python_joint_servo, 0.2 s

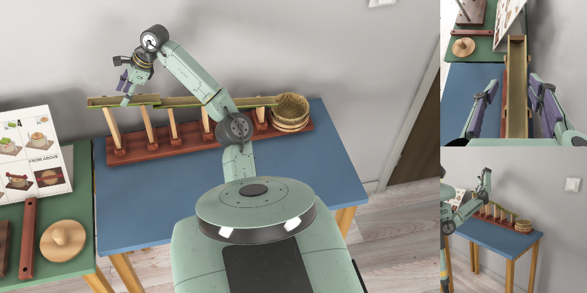R joints 12 115 -65 50 -61 99 -37, 779 282 297, 0 55 -83, 100 1 0, 58. Torso joints 618. Base. Camera -315 126 1341, 61 -8 -79, -19 -98 -5
arm.servo_j([0.215, 2.011, -1.142, 0.869, -1.063, 1.720, -0.641])
arm.gripper.move(0.058)
torso.move(0.618)
base.move(0.000, 0.000, 0.000)

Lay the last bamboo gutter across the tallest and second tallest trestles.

arm.servo_j([0.221, 2.078, -1.132, 0.910, -1.042, 1.777, -0.568])
arm.gripper.move(0.082)
